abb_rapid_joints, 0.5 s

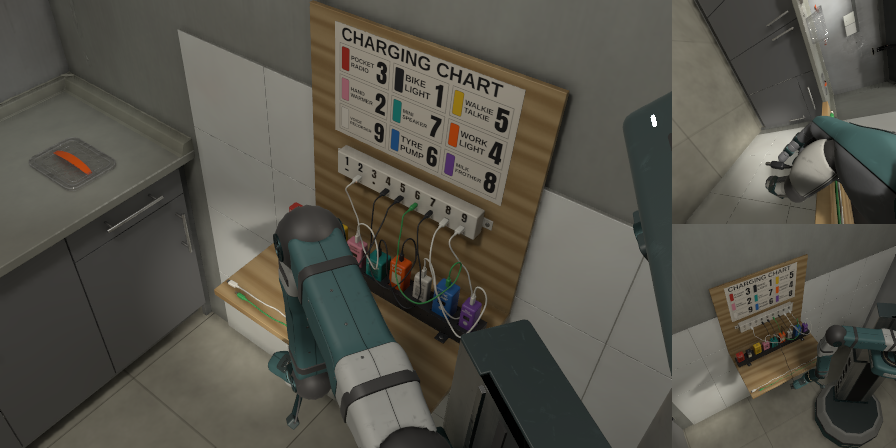R joints 86 72 112 -48 -38, 89 -488 789, -35 -25 -90, 56 -83 1, 14, tips 15 27 124, 15 67 125, 7 43 74. Torso joints 784. Base. Camera 241 335 1989, -21 -71 -67, -96 28 0
MoveAbsJ [85.5,71.8,111.6,-48.1,-38.1], vmax, fine, tool0;
g_MoveTo 13.5;
Set_thumb [15.1,26.6,124.1];
Set_index [15.2,67.1,125.2];
Set_middle [6.7,43.2,74.1];
Set_torso [784.3];
Set_base [0.0,0.0,0.0];

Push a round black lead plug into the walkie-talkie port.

MoveAbsJ [85.7,70.2,110.0,-41.7,-32.6], vmax, fine, tool0;
g_MoveTo 13.4;
Set_thumb [14.9,26.7,124.1];
Set_index [15.3,67.2,125.8];
Set_middle [6.6,43.4,73.7];
